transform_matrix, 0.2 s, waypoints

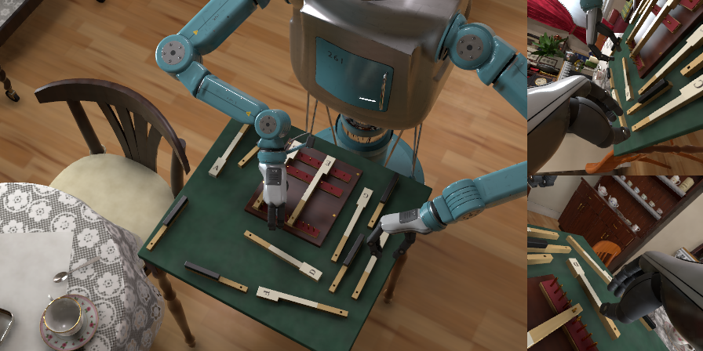R 513 3 886, 26 15 -95, 86 41 30, 22, tips 15 28 124, 21 65 125, 4 65 125. L 481 262 915, 41 2 -91, -32 94 -12, 21, tips 15 -29 124, 21 -65 125, 4 -65 125. Base. Camera 1136 395 2406, -40 -27 -87, -50 87 -4
right matrix: -0.434 0.861 0.264 0.513 0.901 0.410 0.145 0.003 0.017 0.301 -0.954 0.886; gripper: 0.022; thumb: 0.015 0.028 0.124; index: 0.021 0.065 0.125; middle: 0.004 0.065 0.125
left matrix: -0.855 -0.317 0.410 0.481 -0.340 0.940 0.017 0.262 -0.391 -0.125 -0.912 0.915; gripper: 0.021; thumb: 0.015 -0.029 0.124; index: 0.021 -0.065 0.125; middle: 0.004 -0.065 0.125
base: 0.000 0.000 0.000

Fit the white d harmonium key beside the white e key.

right matrix: -0.122 0.926 0.356 0.540 0.977 0.050 0.206 0.019 0.173 0.373 -0.912 0.873; thumb: 0.015 0.029 0.124
left matrix: -0.856 -0.317 0.409 0.481 -0.340 0.940 0.016 0.262 -0.390 -0.125 -0.912 0.915; gripper: 0.022; thumb: 0.015 -0.028 0.124
